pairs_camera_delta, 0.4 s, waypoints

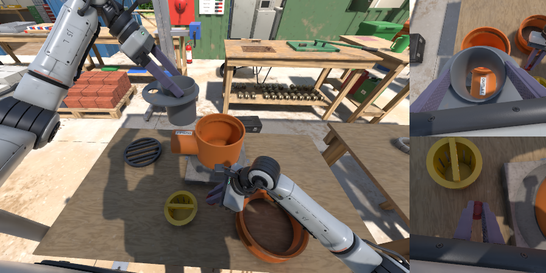R 24 220 533, -44 52 73, 30 -68 67, 16. L -86 -170 474, 59 51 62, 14 70 -71, 108. Base. Camera 612, 0 -70 -71

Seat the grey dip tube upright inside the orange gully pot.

R: position x=-1 y=-3 z=-3 rotation rx=-0.1 ry=-0.1 rz=+0.0 grip=-16 | L: position x=+98 y=-22 z=-2 rotation rx=+0.6 ry=+3.9 rz=+3.8 grip=-18 | base forward=+0 left=+0 turn_left=+0.0
